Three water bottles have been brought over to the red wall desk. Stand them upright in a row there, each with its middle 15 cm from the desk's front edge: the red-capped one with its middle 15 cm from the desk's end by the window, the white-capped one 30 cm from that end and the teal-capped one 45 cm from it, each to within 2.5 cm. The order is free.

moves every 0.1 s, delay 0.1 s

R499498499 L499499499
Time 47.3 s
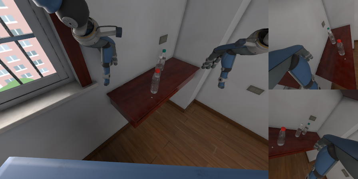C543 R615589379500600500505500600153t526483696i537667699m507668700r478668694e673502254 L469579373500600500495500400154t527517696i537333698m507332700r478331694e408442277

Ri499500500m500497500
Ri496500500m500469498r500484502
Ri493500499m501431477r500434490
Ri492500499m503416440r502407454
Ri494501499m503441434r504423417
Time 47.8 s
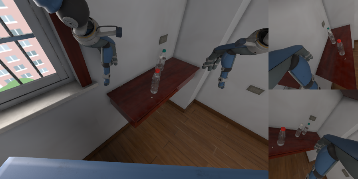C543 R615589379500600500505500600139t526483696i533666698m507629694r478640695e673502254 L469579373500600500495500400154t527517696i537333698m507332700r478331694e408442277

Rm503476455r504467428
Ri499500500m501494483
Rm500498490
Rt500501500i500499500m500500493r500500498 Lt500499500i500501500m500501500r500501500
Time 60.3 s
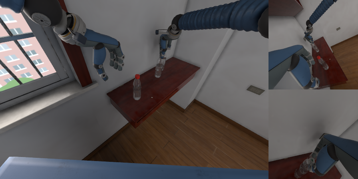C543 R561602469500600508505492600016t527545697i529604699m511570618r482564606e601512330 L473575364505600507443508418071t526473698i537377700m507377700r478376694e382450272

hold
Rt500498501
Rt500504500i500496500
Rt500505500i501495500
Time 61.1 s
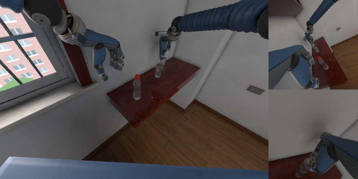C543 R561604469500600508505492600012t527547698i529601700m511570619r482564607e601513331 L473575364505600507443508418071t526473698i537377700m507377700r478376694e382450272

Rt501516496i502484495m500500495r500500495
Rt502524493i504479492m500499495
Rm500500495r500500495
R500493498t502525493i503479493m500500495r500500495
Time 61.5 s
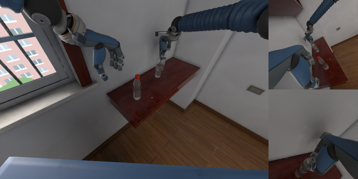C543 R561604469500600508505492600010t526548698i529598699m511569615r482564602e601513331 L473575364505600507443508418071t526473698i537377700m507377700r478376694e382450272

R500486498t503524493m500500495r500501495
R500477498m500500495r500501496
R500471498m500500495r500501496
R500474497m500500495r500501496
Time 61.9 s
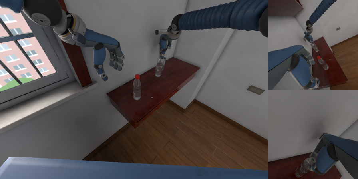C543 R561600469500600508505492600009t525549697i529599699m511570608r482566596e601511330 L473575364505600507443508418071t526473698i537377700m507377700r478376694e382450272

Rm500500495r500501496
hold
Rt505523493m500502497r500502498
hold
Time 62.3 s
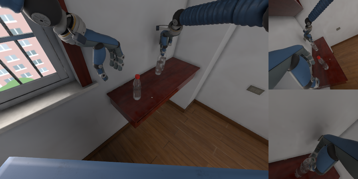C543 R561596469500600508505492600010t525549697i529599699m511570603r482567591e601509330 L473575364505600507443508418071t526473698i537377700m507377700r478376694e382450272

hold
R500496498
hold
hold
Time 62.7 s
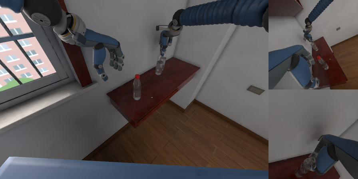C543 R560596469500600508505492600010t526549697i529599699m511572601r482568591e601509330 L473575364505600507443508418071t526473698i537377700m507377700r478376694e382450272

hold
hold
R497497493
R494497487
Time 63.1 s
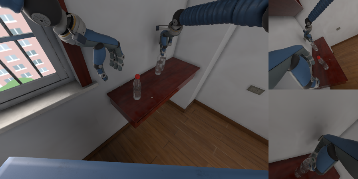C543 R560596469500600508505492600010t526549697i529599699m511572601r482568591e601509330 L473575364505600507443508418071t526473698i537377700m507377700r478376694e382450272

R490497479e503495498
R486497472e504491497
R482497464e506485493
R477497457e503479491
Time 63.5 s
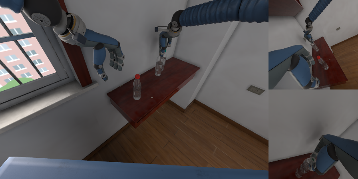C543 R557596463500600509505491599010t526549697i529599699m511572601r482568591e604505327 L473575364505600506443508418071t526473698i537377700m507377700r478376694e382450272

R472497449e501474488
R469497443e498472487
R467498439e496473487
R467498438e494475488
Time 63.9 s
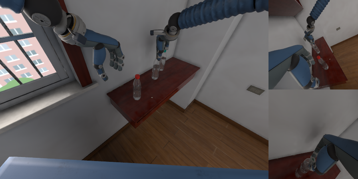C543 R548596447500599510505490599010t526549697i529599699m511572601r482568591e606494322 L473575364505600506443508418071t526473698i537377700m507377700r478376694e382450272

R469498442497500499500e493479490
R472498447e493484492
R476498455
R481500462
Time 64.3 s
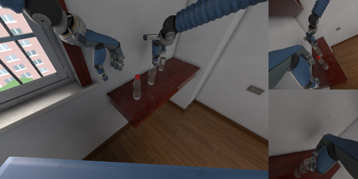C543 R538596429500599510505490599010t526549697i529599700m511572601r482568591e605483316 L473575365505600506443508418071t526473698i537377700m507377700r478376694e382450273

R485504471
R489509478
R494514486
R497517493
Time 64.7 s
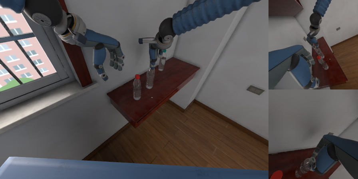C543 R533598420501600509505491599010t526549697i529599700m511572601r482568591e603479314 L473575365505600507443508418071t526473698i537377700m507377700r478376694e382450273

R500516497
R501512498
R501506498
hold
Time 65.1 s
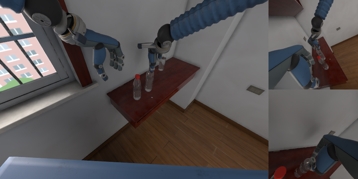C543 R533604419501600508505492600010t526549697i529599700m511572601r482568591e602481316 L473575365505600507443508418071t526473698i537377700m507377700r478376694e382450273

hold
hold
hold
hold
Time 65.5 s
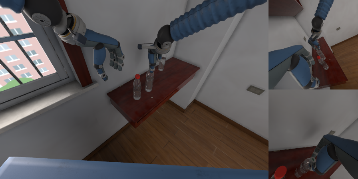C543 R533604419501600508505492600010t526549697i529599700m511572601r482568591e602482316 L473575365505600507443508418071t526473698i537377700m507377700r478376694e382450273

hold
R501499499t502512497i502489497
Rt500499500i500499500
Rt500498500i500501500
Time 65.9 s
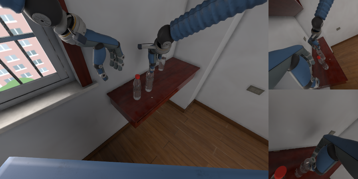C543 R533604419501600508505492600011t526549697i529599700m511572601r482568591e602482316 L473575365505600507443508418071t526473698i537377700m507377700r478376694e382450273

Rt500498500i499502500
Rt500497500i499503500
Rt501493500i499509500m500500503r500499504
Rt500492500i498512499m500495507r500498508
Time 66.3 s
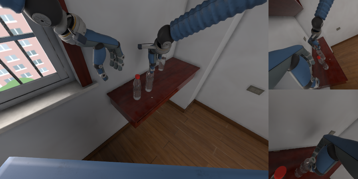C543 R533604419501600508505492600017t526545698i528603700m511572601r482568591e602482316 L473575365505600507443508418071t526473698i537377700m507377700r478376694e382450273

R501497498t500494500m500500509r500498508
R501486498i500504500m499500510r500499509e503501500
R502472500i500500501m499501510r500498508e505496496
R507460509501503503500m500500504e510495494
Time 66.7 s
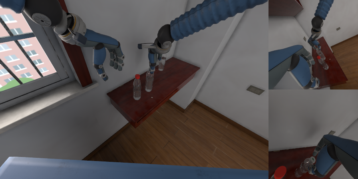C543 R533603419501600508505492600028t526538698i527614699m511570613r482566602e602481316 L473575365505600507443508418071t526473698i537377700m507377700r478376694e382450273

R514458521502505506500m500500504r500499503
R523469536503508509500m500500504
R530484548503509510500
R535496556504510512500m500501502e514532516
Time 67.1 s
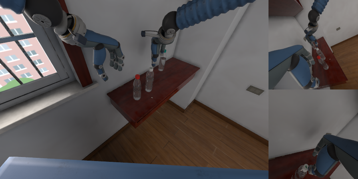C543 R537591427495599510511491599028t526537698i527614700m511569619r482564606e606480313 L473575365505600507443508418071t526473698i537377700m507377700r478376694e383450274

R535500558505511513500e513536518
R536500558506512513500e512538519
R536500557507512514500
R536500557507513514500
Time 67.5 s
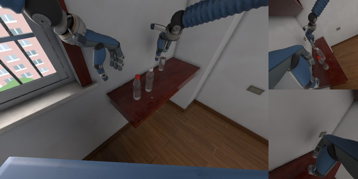C543 R547591446483598514524491597028t526537698i527614700m511570620r482564606e610489317 L473575365505600507443508418071t526473698i537377700m507377700r478376694e382450273

R536500558507513514500
R535501558507514514500e497543521
R535501558508514514500e494546522
R534501558508514513500e490550523
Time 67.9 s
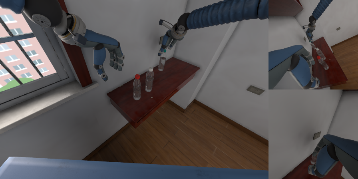C543 R558591466470593521538491592028t526537698i527613700m511570620r482564606e612500322 L473575365505600507443508418071t526473698i537377700m507377700r478376694e383449273

R534501557508513513500
R532500555507512512500
R531501553507511511500
R527501547506510509500
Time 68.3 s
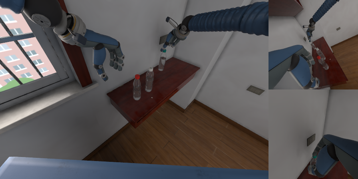C543 R568592485460587530551493586028t526537698i527613700m511570620r482564606e610515329 L473575365505600507443508418071t526473698i537377700m507377700r478376694e383449272

R523501540506510508500
R517501528505508506500
hold
hold
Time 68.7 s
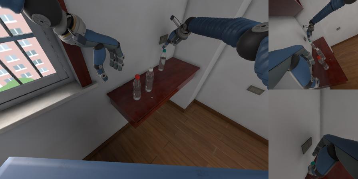C543 R575592498455582537559496581028t526537698i527613700m511570620r482564606e600530335 L473575364504600507443508418071t526473698i537377700m507377700r478376694e383449272

hold
R499498497
R499498496
hold
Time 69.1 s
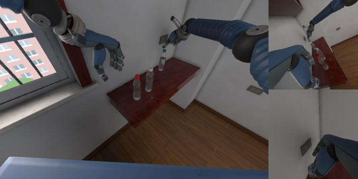C543 R576592500456581539560495580028t526537698i527613700m511570620r482564606e598532336 L473575364505600507443508418071t526473698i537377700m507377700r478376694e382449272

hold
hold
R499496493
R499496492
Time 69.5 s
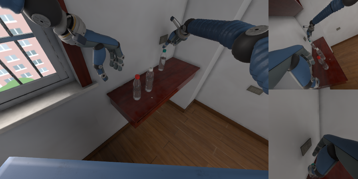C543 R576592500456581539560494580028t526537698i527613700m511570620r482564606e598532336 L473575364505600507443508418071t526473698i537377700m507377700r478376694e382449272

hold
hold
hold
R498512495t500501501i500496500
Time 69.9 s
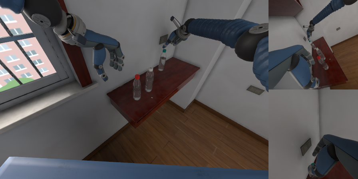C543 R576592499456581539560494579028t526537698i527613700m511570620r482564606e599531335 L473575364505600507443508418071t526473698i537377700m507377700r478376694e382449272

R497524495t500504501i500494500
R497533495
R498530496t500503499i500496499m500500499
R499521496t500502500i500499500m499500500
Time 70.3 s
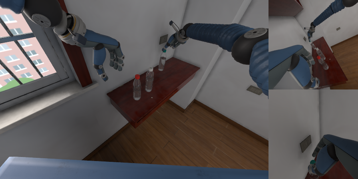C543 R575600499456581539560494580022t526541698i528608700m511570620r482564606e599534336 L473575364505600507443508418071t526473698i537377700m507377700r478376694e382449272

R499513495t500501500
R499506494
hold
hold
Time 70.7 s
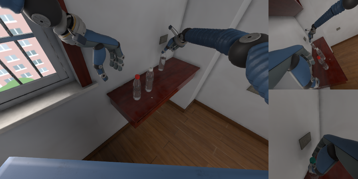C543 R575605499456580539560494580021t526542698i528608700m510570620r482564606e598537336 L473575364505600507443508418071t526473698i537377700m507377700r478376694e382449272

Rt500505500i501494500
Rt500506500i501493500
Rt500506500i501493500
Rt500500499i501493500
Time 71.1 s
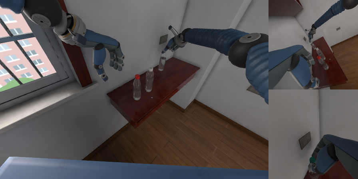C543 R575605499456581539560494580014t526546698i529602700m510570620r482564606e598537336 L473575364505600507443508418071t526473698i537377700m507377700r478376694e382449272

Rt500501499i500498499
Rt501510497i501491497m500500498r500500498
Rt502520495i502484494m501499495r500500495
Rt502525493i503478493
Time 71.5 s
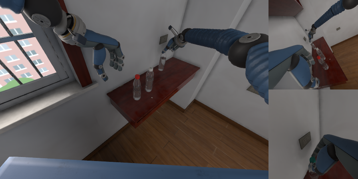C543 R575605499456581539560494580011t527547697i529599700m510570619r482564605e598537336 L473575364505600507443508418071t526473698i537377700m507377700r478376694e382449272

Rm501500495r500500495
R499491495m500500495r500500495
R499485495m500500495r500501495
R499476495m500500495r500501496
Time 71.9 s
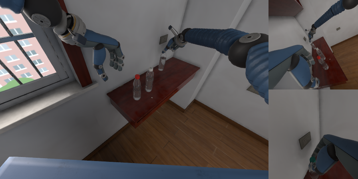C543 R575605499456581539560494580010t526549697i529599700m511570612r482565598e598537336 L473575364505600507443508418071t526473698i537377700m507377700r478376694e382449272

R499470494m500500495r500501496e495499501
R499473494t504523494m500500495r500501496
R499482493m500500495r500501496
hold
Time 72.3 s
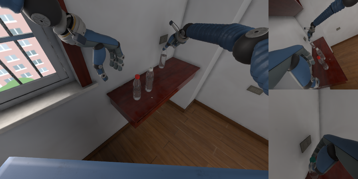C543 R575598499456581539561494579009t526549697i529599700m511570605r482566593e599533335 L473575364505600507443508418071t526473698i537377700m507377700r478376694e382449272

Rm500502497r500502498
hold
hold
R498495490
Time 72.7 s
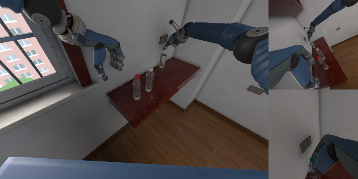C543 R575597499456581539560494580010t526549698i529599700m511572602r482568590e600533335 L473575364505600507443508418071t526473698i537377700m507377700r478376694e382449272

R496495484
R495495476
R493496468501500500500
R490497459
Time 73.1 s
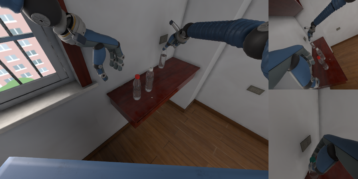C543 R574597495456580540561494579010t526549698i529599700m511572602r482568590e604528333 L473575364505600506443508418071t526473698i537377700m507377700r478376694e382449272

R489497451e521460485
R486498442499500500500e522459481
R485498435e526464478
R484499431e530471476
